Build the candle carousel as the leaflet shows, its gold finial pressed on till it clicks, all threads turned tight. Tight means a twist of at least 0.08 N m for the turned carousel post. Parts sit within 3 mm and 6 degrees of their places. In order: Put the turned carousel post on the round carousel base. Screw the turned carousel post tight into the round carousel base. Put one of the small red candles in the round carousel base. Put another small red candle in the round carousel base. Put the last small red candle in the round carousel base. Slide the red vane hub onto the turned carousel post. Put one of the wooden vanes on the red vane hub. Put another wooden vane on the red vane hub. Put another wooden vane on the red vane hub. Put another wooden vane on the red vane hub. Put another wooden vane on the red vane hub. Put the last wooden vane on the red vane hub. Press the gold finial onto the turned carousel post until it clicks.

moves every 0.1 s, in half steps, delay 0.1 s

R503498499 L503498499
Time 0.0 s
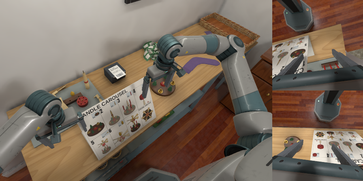C554 R538652362500600500414500449128e617603388 L442667308500600500414500448128e408611231

R503494499 L503494499
R503484499e497488501 L503484499e500486504
R503468499e497472501 L503466499e500470504
R501450498e497454501 L503448499e500452504
R504436498e498442499 L504434498e500442504
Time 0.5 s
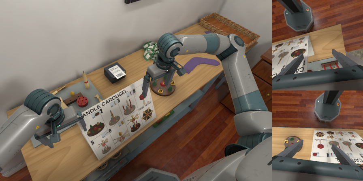C554 R538650363500600500414500449128e617601388 L442665308500600500414500448128e408609231

R504428498e498438499 L504428498e501438505
R504432498e498440499 L501432498e501440505
R503438499e497446501 L501438498e500444504
R501440498e497444501 L501440498e500444504
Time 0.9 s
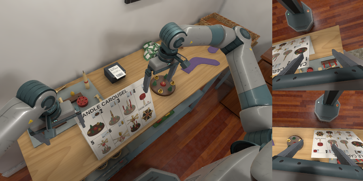C554 R538640362500600500414500449128e617591388 L443655308500600500414500448128e408599231

R501440498e497444501 L503438499e500442504
R501440498e497444501 L503438499e500442504
R504440498e497444501 L503440499e500442504
R503440499e499444502 L503440499e500442504
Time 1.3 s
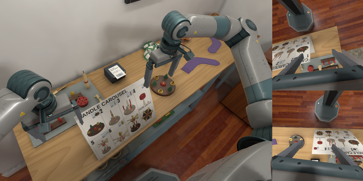C554 R538631362500600500414500449128e617582388 L442646308500600500414500448128e408590231

R503446499e499446502 L503448499e500444504
R503460499e499458502 L503460499e500454504
hold
hold
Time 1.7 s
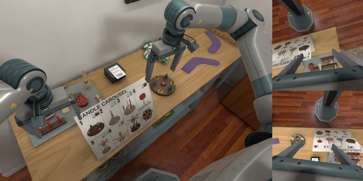C554 R538622362500600500414500449128e617573388 L442637308500600500414500448128e408581231

L503494499
hold
hold
L504496498
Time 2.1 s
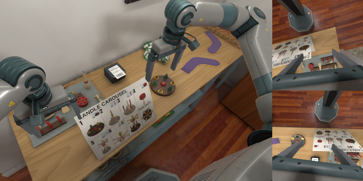C554 R538622363500600500414500449128e617572388 L442636308500600500414500448128e408579231

hold
B502499495
B508498483
B515496466
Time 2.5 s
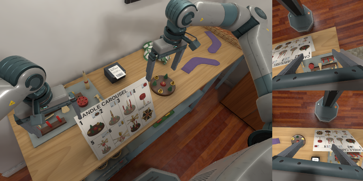C554 R539621363500600500414500449128e618572388 L443636309500600500414500449128e408579232

B522494450
B527491438
B530490431
B530490430
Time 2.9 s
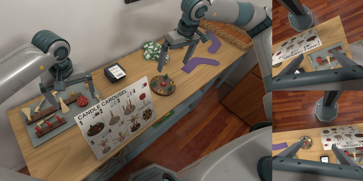C554 R556622377500600500407500463128e635572389 L453636339500600500407500463128e407579263

B528491433
B525492440
B520493452
B513496469
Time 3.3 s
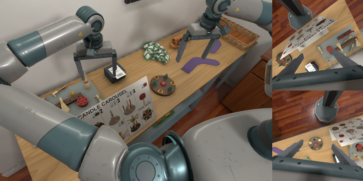C554 R581621390500600500402500481128e661572387 L472636371500600500402500481128e412579306

B506498486
hold
hold
hold
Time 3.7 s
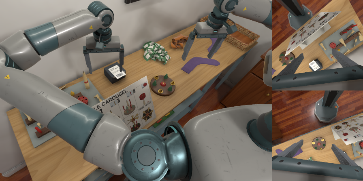C554 R586621391500600500401500485128e669572385 L477636377500600500401500485128e416579319

hold
hold
hold
hold
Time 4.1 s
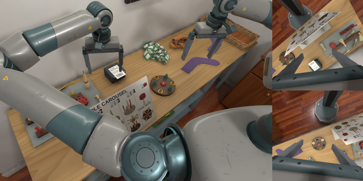C554 R586621392500600500401500485128e669572385 L477636377500600500401500485128e416579319

hold
hold
hold
hold
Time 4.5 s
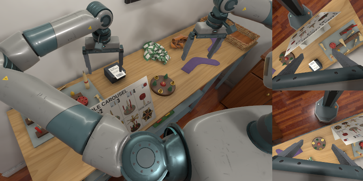C554 R586621391500600500401500485128e669572385 L477636377500600500401500484128e416579318

hold
hold
R524508501 L489508509500494500460
R550520505 L471520522500486500460
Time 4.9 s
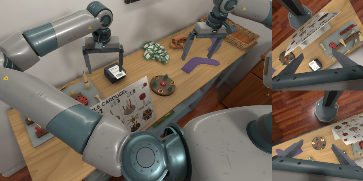C554 R586621392500600500401500485128e669572385 L477636377500600500401500484128e416579318

R589538510 L448538546500474500460
R621552516 L429552563500464500460
R645562519e627554436 L413562577502456502464
R655568520e629554424 L404568584502452502500
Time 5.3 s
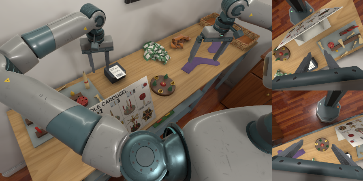C554 R599627394500600500401500485128e679577381 L468642385501600499404501471050e415582318

R657568519e624552416 L400572588502450502500
R651566518e614550412 L395574589502448502500
R629556515 L395574589502448502500
R599544511 L396574587502450502500
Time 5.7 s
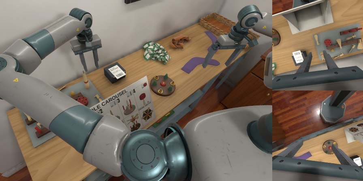C554 R624638397500600500401499485128e700585368 L453654399501600499416500446050e416587321

R562526506 L407576578502456502500
R532512502 L421576564502462502500
L446572543504474503500
L469564522
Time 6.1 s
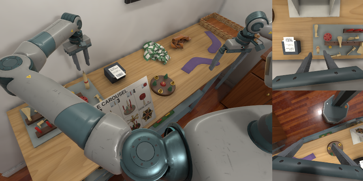C554 R634643398500600500401500485128e708589360 L439666411501600499431499427050e420593328

L487544508
L496522501
hold
hold
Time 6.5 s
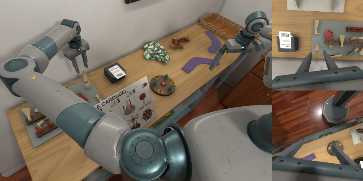C554 R634643398500600500401500485128e709589360 L436673413500600500434500425050e421597329

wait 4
R501496496 L501496496
hold
hold
hold
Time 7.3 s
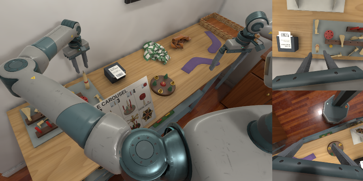C554 R634643398500600500401500485128e709589360 L436673413500600500434500425050e421597329

hold
L504516497
L506536497
L506566497e510526515
L504588499
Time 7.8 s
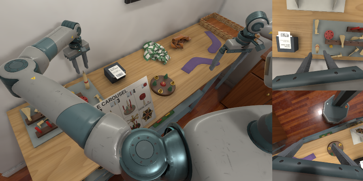C554 R634643398500600500401500485128e709589360 L436675413500600500434500425050e421598329

L502602498
L501608496
L500598498
L501586496
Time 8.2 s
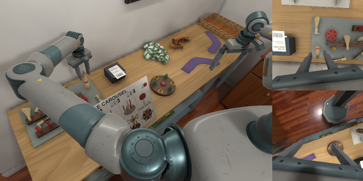C554 R634643398500600500401500485128e709589360 L437690413500600500434500425050e423604331

L502568498
L501552496
L500532498
hold
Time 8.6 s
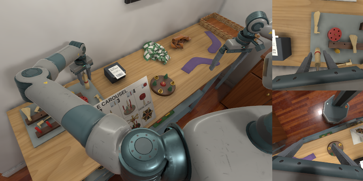C554 R634643398500600500401500485128e709589360 L437703413500600500434500425050e424610332

hold
L500500498500500500471
hold
hold
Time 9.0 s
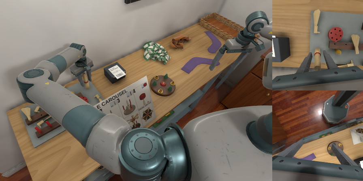C554 R634643398500600500401500485128e709589360 L437705413500600500434500425048e425611332

hold
hold
L502498498500500500494
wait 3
L500476498
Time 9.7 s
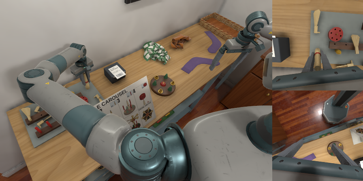C554 R634643398500600500401500485128e709589360 L437705413500600500434500425027e425611332

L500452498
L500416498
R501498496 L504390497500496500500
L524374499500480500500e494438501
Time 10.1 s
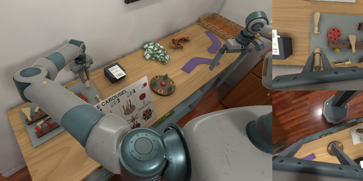C554 R634643398500600500401500485128e709589360 L437698413500600500434500425027e424608332

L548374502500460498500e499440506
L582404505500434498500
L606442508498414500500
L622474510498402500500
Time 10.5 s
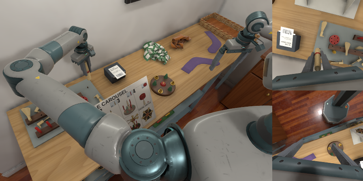C554 R634643398500600500401500485128e709589360 L445680414500600501454501411027e422599331

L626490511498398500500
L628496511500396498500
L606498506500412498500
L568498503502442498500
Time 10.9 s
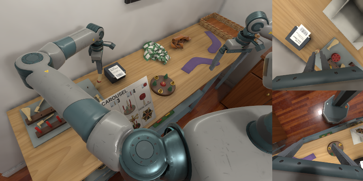C554 R634643398500600500401500485128e709589360 L464678416500600500507500400021e428598338

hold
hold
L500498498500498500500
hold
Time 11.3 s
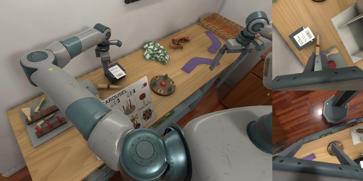C554 R634643398500600500401500485128e709589360 L470678416500600500525500403021e430599341

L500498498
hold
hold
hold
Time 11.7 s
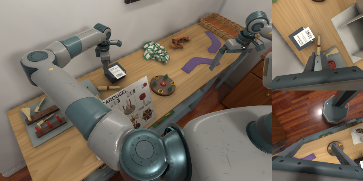C554 R634643398500600500401500485128e709589360 L470678416500600500525500403021e430599341

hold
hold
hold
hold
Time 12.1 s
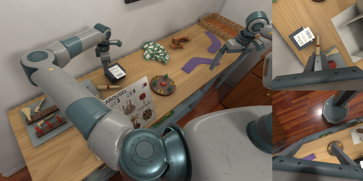C554 R634643398500600500401500485128e709589360 L470678416500600500525500403021e430599341

L497516496498504518523
L495538495493508535500
L495564493488514559500
L493580493486516573500
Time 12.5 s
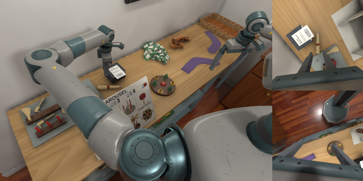C554 R634643398500600500401500485128e709589360 L470681416489599498523501403044e432599343

L491590495486518575500
L487596494489516569500
L484596496491512551500
L483592494495508536500
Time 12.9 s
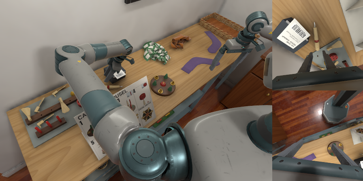C554 R634643398500600500401500485128e709589360 L468696415453588494514500401044e448604356

L484582496497506520500
L486570496
L490546497
hold
